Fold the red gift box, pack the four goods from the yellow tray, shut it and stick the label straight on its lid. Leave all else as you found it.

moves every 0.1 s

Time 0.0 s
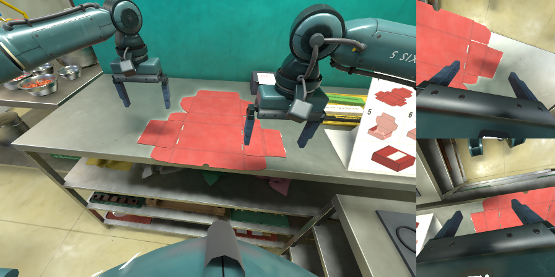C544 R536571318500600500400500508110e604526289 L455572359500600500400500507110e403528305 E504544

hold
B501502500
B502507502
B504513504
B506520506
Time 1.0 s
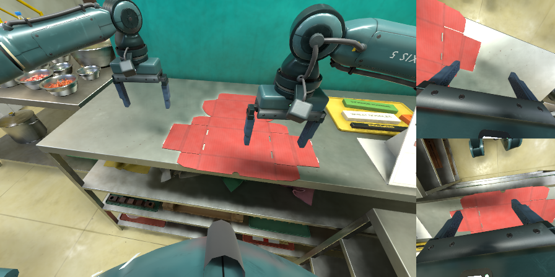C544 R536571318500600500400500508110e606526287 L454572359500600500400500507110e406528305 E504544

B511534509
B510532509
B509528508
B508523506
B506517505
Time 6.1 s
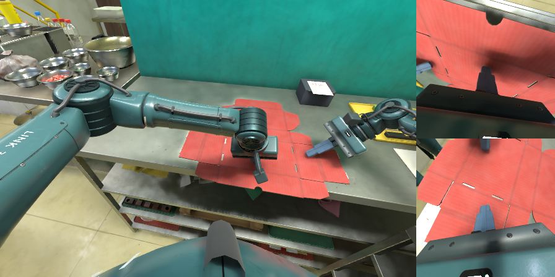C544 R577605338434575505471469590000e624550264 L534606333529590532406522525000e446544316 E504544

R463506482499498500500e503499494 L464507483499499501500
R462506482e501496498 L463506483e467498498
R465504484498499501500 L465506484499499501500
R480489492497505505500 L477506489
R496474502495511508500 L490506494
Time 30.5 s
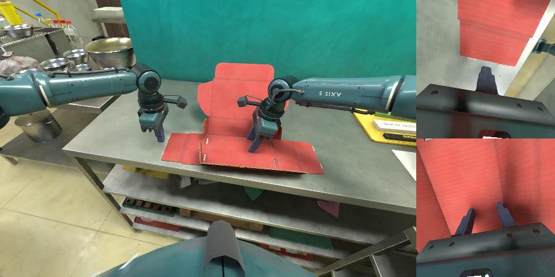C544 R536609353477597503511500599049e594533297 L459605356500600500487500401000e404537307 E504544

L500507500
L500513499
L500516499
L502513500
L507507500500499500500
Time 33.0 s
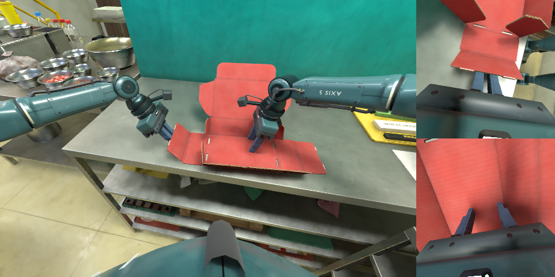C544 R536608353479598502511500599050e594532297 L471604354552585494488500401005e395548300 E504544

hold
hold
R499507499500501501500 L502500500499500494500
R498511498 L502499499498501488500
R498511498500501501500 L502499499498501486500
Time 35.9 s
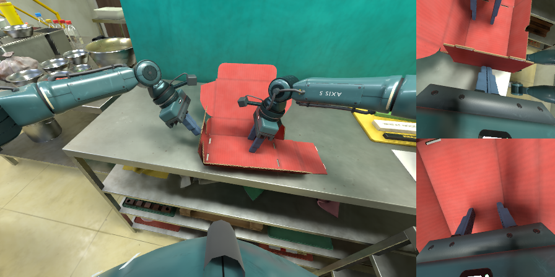C544 R536609353478598502511500599050e594533297 L490592351556583492487500401000e403544306 E504544

L460507506501499507500
L459503506501500508500
L460495506501500510500
L462491506501500511500
L477493504
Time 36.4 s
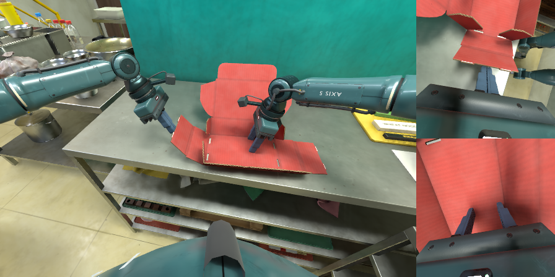C544 R536609353478598502511500599050e594533297 L470591354542591495487500401000e396541302 E504544

L492499502
L499501501
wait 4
L500502502
Le501497501
hold
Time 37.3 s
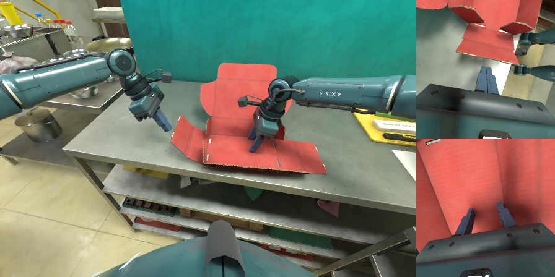C544 R536609353478598502511500599050e594533297 L467591354540591495487500401000e395540302 E504544

hold
hold
R504490495500501501460 L510483499500500504500
R511469491500501501460 L522467498500500507540
R519453488502501503460 L536468496501500507540
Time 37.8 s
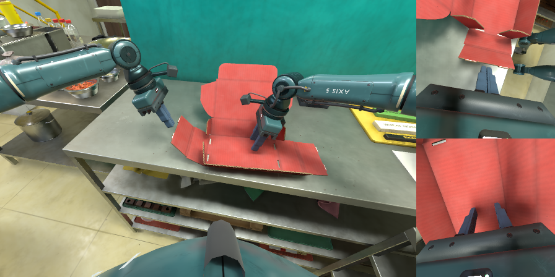C544 R539604350478597502512501599036e597530294 L472585353536593495487500401000e399536303 E504544

R524456482501500505464 L543483494501500506540
R530466475501500508500 L548495494500500505540e536489517
R535477468501500511500 L550499494500500504540e538489515
R533487461501501513500 L551500494501500504532
R529495456501500514500e540512445 L551501494501500504500
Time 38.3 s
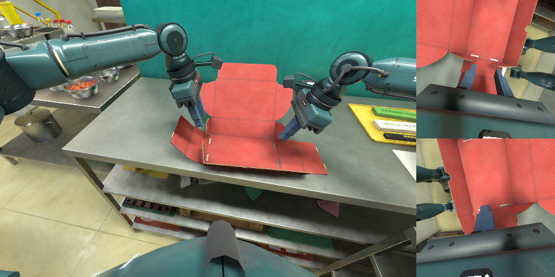C544 R553587336463593505513499599000e618527274 L497580350527596496487499401045e419529312 E504544

R525501453501500514500 L551502494501500504500
R522505452501500514500 L549504495501500503500
R520512452501500514500 L539518496501500502500
R518519457500499513500 L528535497
R511534473500499508500 L520546498e520521503
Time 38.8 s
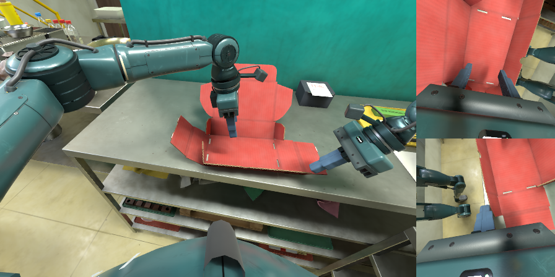C544 R565591311441580508513500599000e632538242 L519588348522598497487500401059e440532316 E504544

R504544491500500503500 L515548499e514520501
R501533498 L511544499500500500500e512522501
L508537500e511521500
L505528499e506514499
L501521500
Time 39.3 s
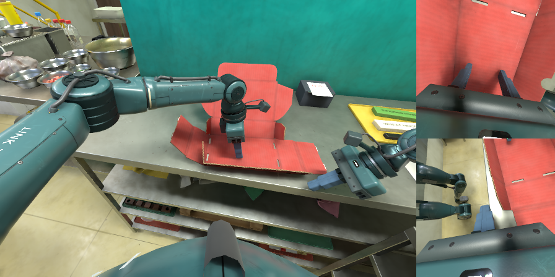C544 R566603308438578508513500599000e632540240 L525609347522598497487499401059e447542316 E504544

L500511500
hold
hold
hold
L500511500
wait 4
R500500502
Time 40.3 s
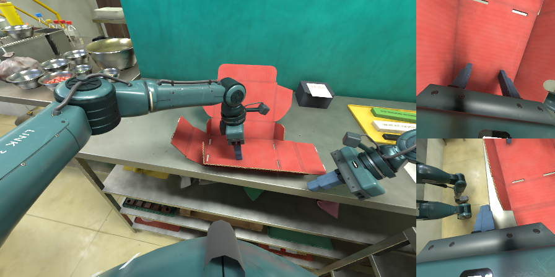C544 R566604309439579508513500599000e632540241 L525609347522598497487500401060e447543316 E504544

R500500503
hold
R501501501
hold
R501501504
R501502520
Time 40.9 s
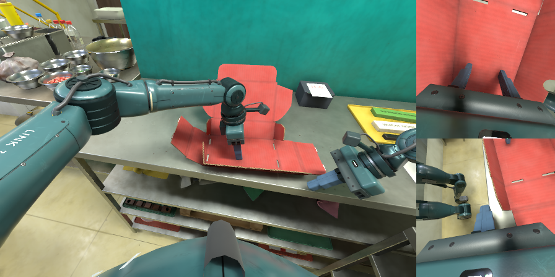C544 R566604309439579508513500599000e632540241 L525609347522598497487500401060e447543316 E504544

R500503536
R497500544
R492497544
R481495537e485495537
R470495529500501500500e484493535
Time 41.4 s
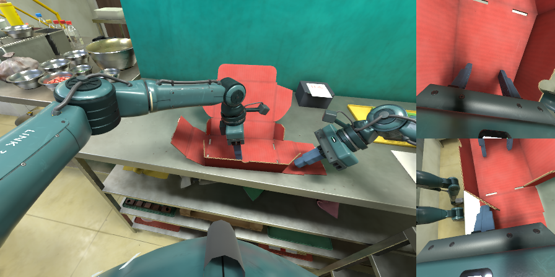C544 R562603329439579507512500599000e627539261 L525609347522598497487500401060e447543316 E504544

R466497517
R468500507
R473503498
R478505492
R484506490
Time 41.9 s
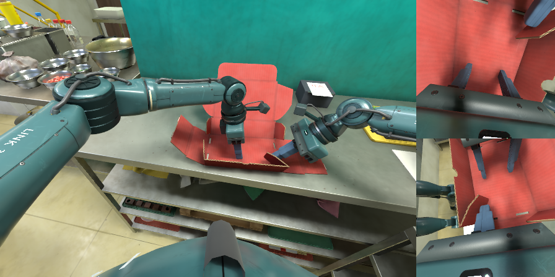C544 R547602332439579508513500599000e622536270 L525608347522598497487500401060e447542316 E504544

R488505490
R494503494
R500500501 L499507500500500500460
R512494517 L494489500500500500460
R522487532500500501540 L489466500500500500460
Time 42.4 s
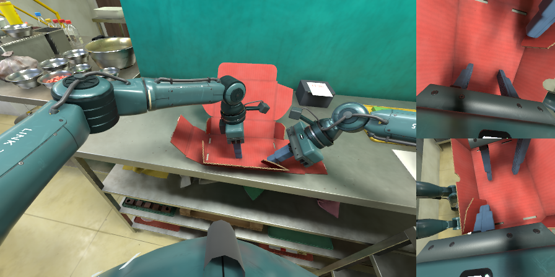C544 R546602331439579508513500599000e622536270 L524607347521598497487499401050e445541316 E504544

R523475534500500503540 L487447501500500499460e484469500
R517467527501500506540 L485445501500500500460
R509468517502500511540 L475454502500500499500
R503477508502500516540 L465465503499500497500
R500487504502500518540 L454479505499500495500
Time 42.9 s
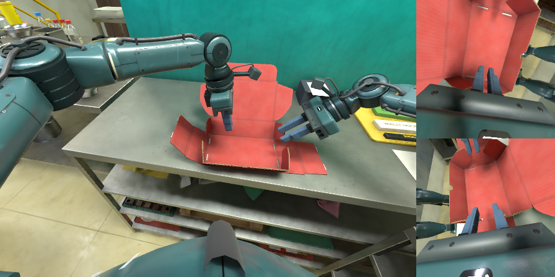C544 R553588343427568510513500599035e621538270 L512583348524597497488500401005e433529315 E504544

R500495502502500519540e503513496 L448491506499500494500
R500500501502500518540e502515496 L446498507499500494500
R500501502502500518540 L446498507499501495500
R500501502502500519534 L446498507499501495500
R500501502502500518500 L446500506499500494500e461507481
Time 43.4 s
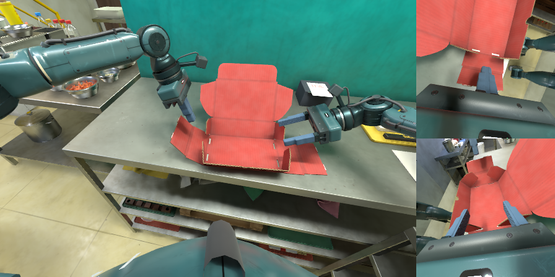C544 R553587344409540512513501599080e622547268 L484580352534594496487500401000e407533308 E504544

R500501501502500511500 L449509506498500492500e463512479
R499500500 L457520505498500490500e468517479
L468535504498500488500
L479543503499500488500
L489530502499500492500
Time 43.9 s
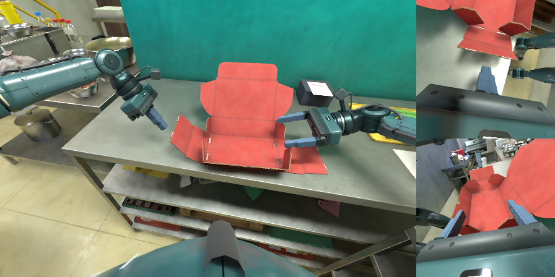C544 R553586344406531512513500599096e622550268 L464592354551586493487500401000e391542298 E504544

L496512501
hold
hold
L500500500
hold
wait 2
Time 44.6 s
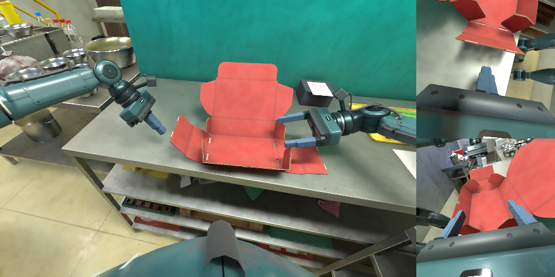C544 R553586344406531512513500599096e622550268 L463595354553584492487499401000e391544297 E504544

hold
hold
R500500499 L500499499
hold
R500500499
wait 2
R499504499
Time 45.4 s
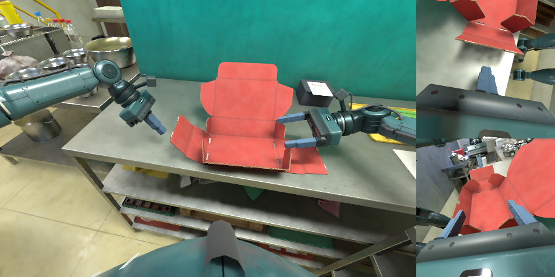C544 R553586344406531512513500599096e622550268 L463594354553584492487499401000e390544297 E504544

R499508499
R499511499
R499511500e498501502
R500507499
R500506499499500500491
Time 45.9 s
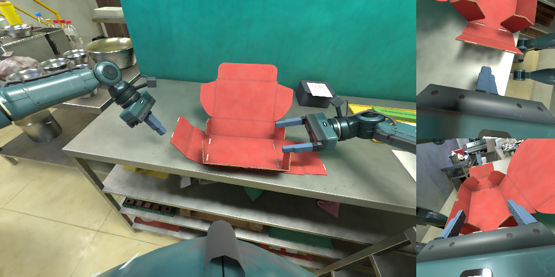C544 R553590344406530513513500599096e622551268 L463595354553584492487499401000e391544297 E504544

R500506498
R500506497499500500482 L502502500
R500506498 L508508499500500499500
R499505499500500499486 L514516498500500498500
R499506499 L518519498500500497500
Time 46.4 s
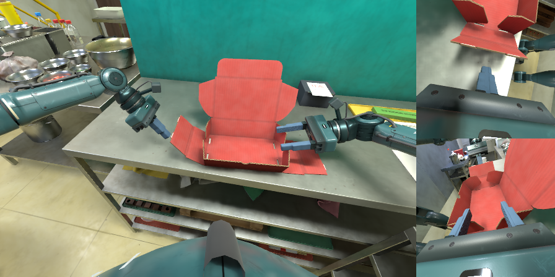C544 R553592343406530513513501599064e622552268 L467600354555583492487499401000e392546298 E504544

R500505499500499500486 L519518498
R500505499 L520514498500500499500
R500505500 L519510498501501499500
L515501497505506499500
R500504500500500499500 L511493496508512499500
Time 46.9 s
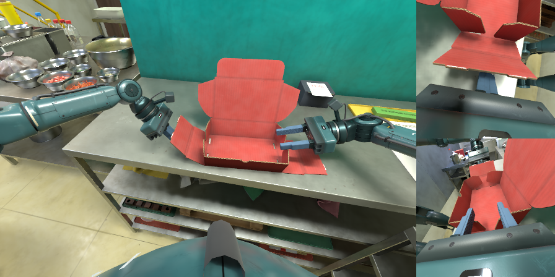C544 R553593343405530512512500599052e621552268 L476604352557582493481504402000e396550300 E504544

L509488496510515499500
L509487496511516499500
L508488497511516499500
L507490499511516499500
L506492500511516498500
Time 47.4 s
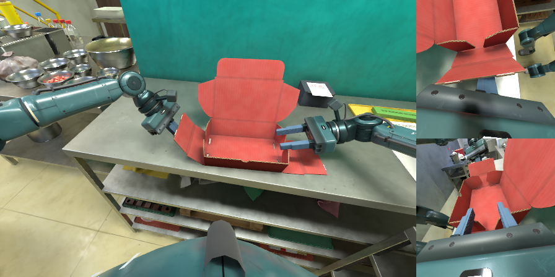C544 R553593343405530512512500599052e621552268 L480598350556582493454524414000e397549301 E504544

L505492500511516498500
L505493499511516499500e502496502
L506493499511516499520
L506493499511516499500
L505494500511515499500
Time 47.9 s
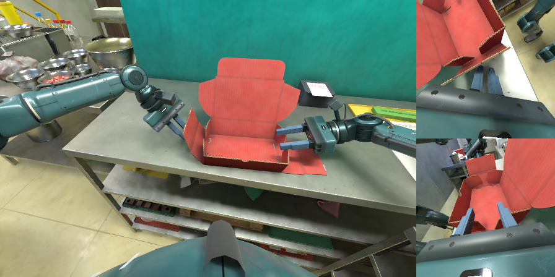C544 R553593343405530512513500599052e621552268 L483594350556582493433541438016e398548302 E504544

L506494500511515499500
R500504499500500500488 L506495499510516498500
R500506499 L506495498510516498500
R500508499500500499476 L505495498511515499525
R500508500 L506495498511516499500
